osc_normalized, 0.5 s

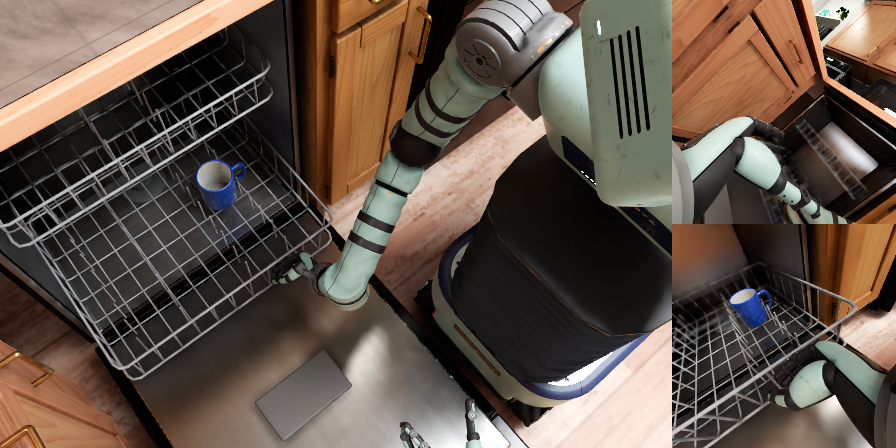R 481 -360 91, 72 -40 -58, -67 -62 -41, 12, tips 13 27 105, 18 51 105, 3 52 106. L 477 52 366, -32 -94 10, -95 32 3, 81, tips 13 10 103, 18 -89 104, 3 -89 105. Camera 696 51 1289, -29 -32 -90, -78 62 3

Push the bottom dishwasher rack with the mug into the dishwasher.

[0.002, -0.678, 0.002, 0.017, 0.026, -0.167, 0.67, 0.000, 0.000, 0.000, 0.000, 0.000, 0.000, 0.000, 0.000, 0.000, 0.000, 0.000, 0.000, 0.000, 0.000, 0.000, -1.00, 0.000, 0.000, 0.000, 0.000, 0.000, 0.000, 0.000, 0.000, 0.000]
